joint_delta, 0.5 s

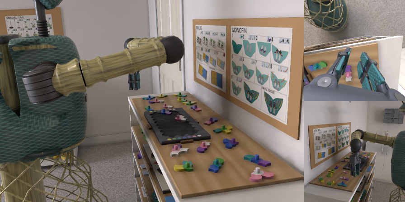R joints 100 -6 91 104 -80 -88 134, 446 330 108, -1 0 -100, 40 91 0, 30. Torso joints 532. Base. Camera 329 -1420 479, 12 96 -26, 99 -13 -5

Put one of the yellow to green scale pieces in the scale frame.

R479476496332478474183500 T501 B500500500
